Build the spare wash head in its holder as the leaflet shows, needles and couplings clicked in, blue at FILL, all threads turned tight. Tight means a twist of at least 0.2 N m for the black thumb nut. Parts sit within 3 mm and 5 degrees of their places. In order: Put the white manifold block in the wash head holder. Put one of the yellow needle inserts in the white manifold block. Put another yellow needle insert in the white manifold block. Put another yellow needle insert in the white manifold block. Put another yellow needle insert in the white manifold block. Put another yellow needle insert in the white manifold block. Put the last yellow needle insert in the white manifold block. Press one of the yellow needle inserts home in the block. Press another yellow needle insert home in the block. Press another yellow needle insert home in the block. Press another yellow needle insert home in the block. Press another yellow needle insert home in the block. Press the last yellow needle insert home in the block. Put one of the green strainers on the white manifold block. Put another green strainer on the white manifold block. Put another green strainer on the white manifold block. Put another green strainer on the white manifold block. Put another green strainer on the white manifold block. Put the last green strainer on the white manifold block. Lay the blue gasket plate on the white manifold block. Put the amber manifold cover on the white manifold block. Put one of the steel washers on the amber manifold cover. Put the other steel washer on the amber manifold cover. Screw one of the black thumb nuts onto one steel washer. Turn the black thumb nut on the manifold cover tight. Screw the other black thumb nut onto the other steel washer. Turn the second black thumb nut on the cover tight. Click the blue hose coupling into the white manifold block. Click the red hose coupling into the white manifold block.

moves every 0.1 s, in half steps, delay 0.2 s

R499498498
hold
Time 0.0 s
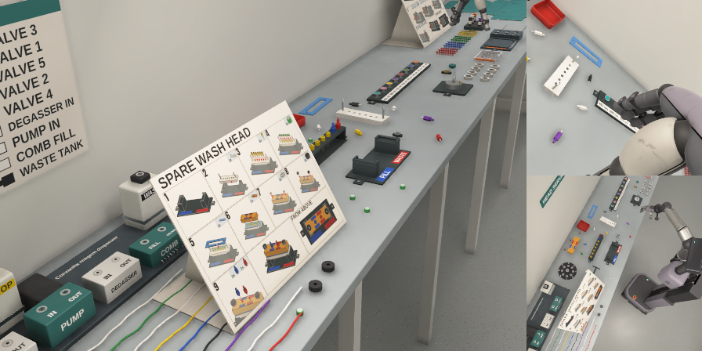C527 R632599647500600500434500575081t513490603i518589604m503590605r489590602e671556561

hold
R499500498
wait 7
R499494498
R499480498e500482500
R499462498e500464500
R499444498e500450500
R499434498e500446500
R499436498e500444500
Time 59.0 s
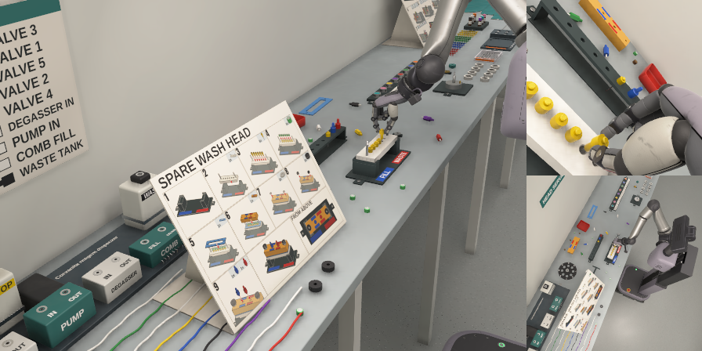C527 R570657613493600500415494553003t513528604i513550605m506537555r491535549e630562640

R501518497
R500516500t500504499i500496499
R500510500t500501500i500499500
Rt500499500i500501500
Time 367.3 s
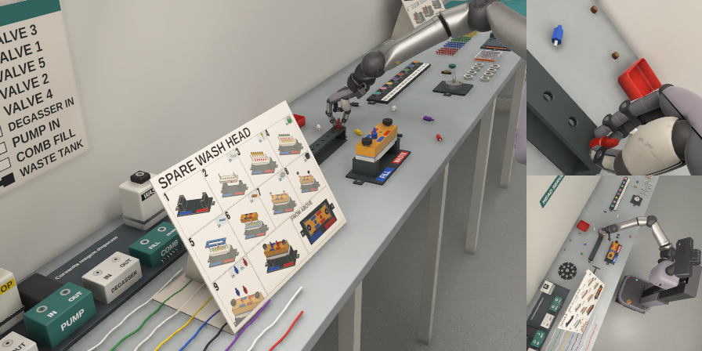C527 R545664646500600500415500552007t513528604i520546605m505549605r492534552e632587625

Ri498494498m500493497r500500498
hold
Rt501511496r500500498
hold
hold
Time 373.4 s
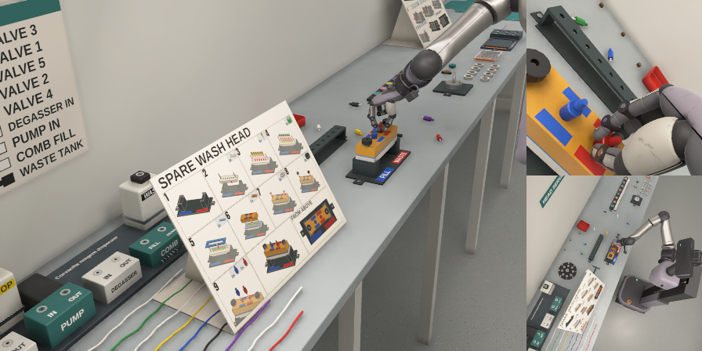C527 R569654610497600499415498552004t513530603i521543604m503549605r492536546e651576625

R499500503t502515494i498494497m501491496
R499498503t500505498i499498499m501497498
Rt500499500i500501500m500501500
Rt500498500i500502500m499502500
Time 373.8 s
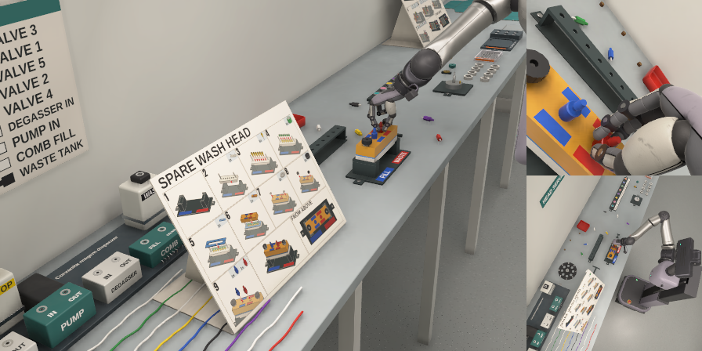C527 R569654610498600499415499552005t513529603i521544604m504549605r492536546e652575625

Rt500498500i500503500m499503500
Rt500497500i500504500m499504500
Rt499492500i500512500m501507500r500499504
Rt499491501i500514500r500499505
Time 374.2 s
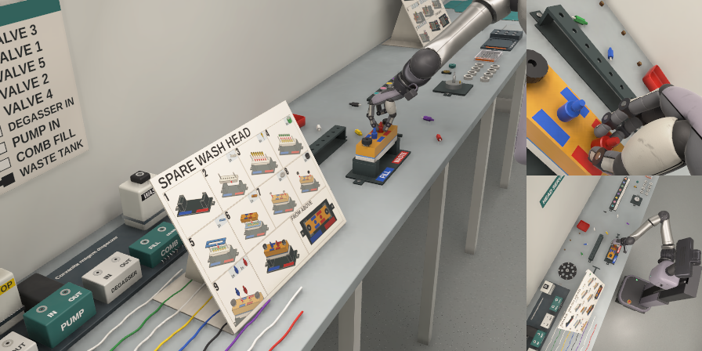C527 R568654611498600499415499552011t513526603i521547604m503552605r492536546e652575625

Rt499494501i499510501m502505500r500500506
Rt500499501i499503501r500499505
Rm501501500r500499504
hold
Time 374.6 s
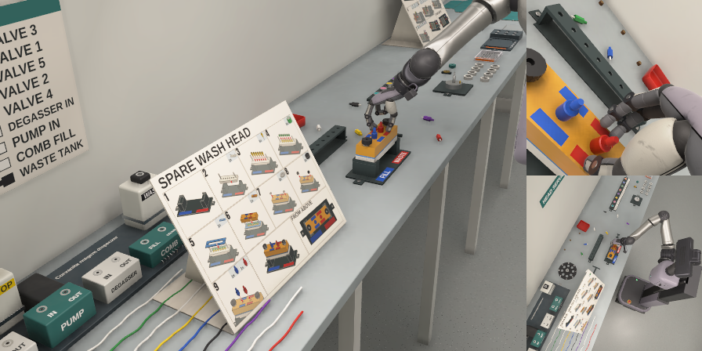C527 R568654611498600499415499552028t512518604i521560605m504558605r492535552e652575625

hold
R503480497
R506458493t500496500i500504500m500504500e523490498
R518432486t500488500i500513500m500513500
R531414479t500488500
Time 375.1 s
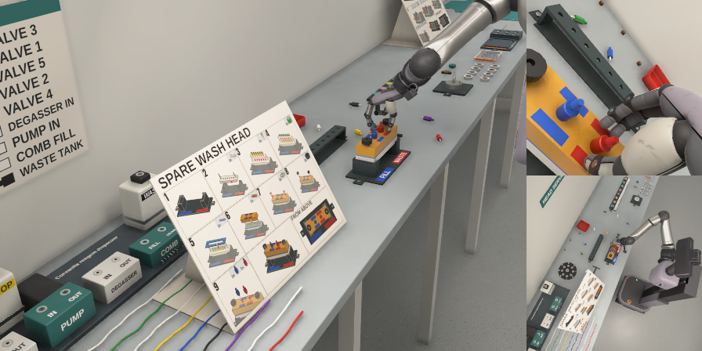C527 R569652611498600499415499552027t513520605i520559605m505559605r492534555e653575625

R542404471t500491500
R547404467
R544418470
R534438476
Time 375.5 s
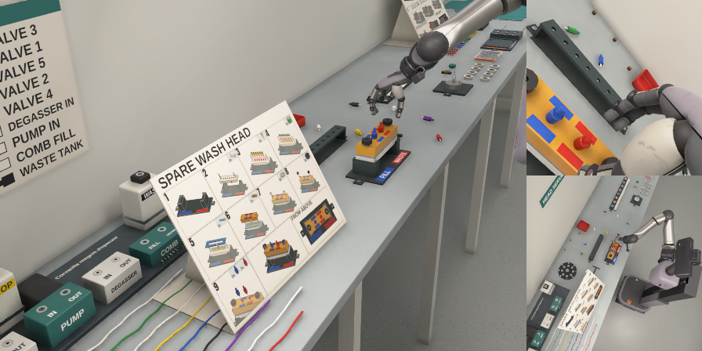C527 R574639608497600499415498552051t512508605i520571605m505571605r492534555e663571623

R522462485
hold
hold
hold
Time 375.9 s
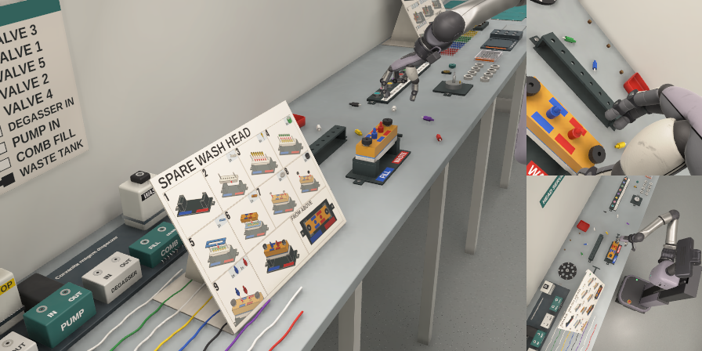C527 R579629604498600499415499552052t512507605i520571605m505572605r492534555e669570622

hold
hold
hold
hold
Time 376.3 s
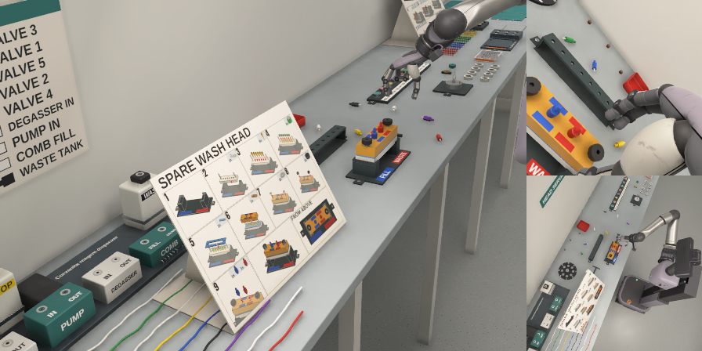C527 R579629604498600499415499552052t512507605i520571605m505572605r492534555e669570622

hold
hold
hold
hold
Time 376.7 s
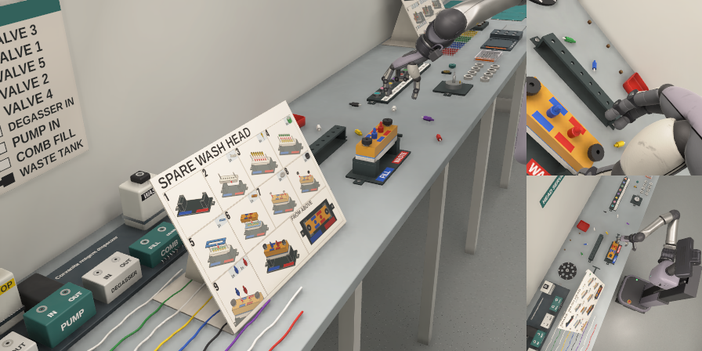C527 R579629604498600499415499552052t512507605i520571605m505572605r492534555e669570622

hold
hold
hold
hold
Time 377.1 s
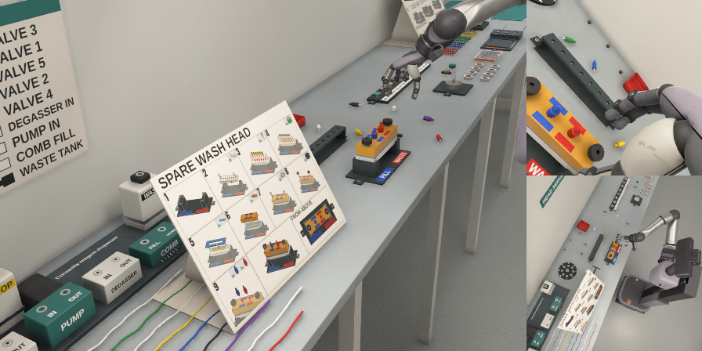C527 R579629604498600499415499552052t512507605i520571605m505572605r492534555e669570622

done
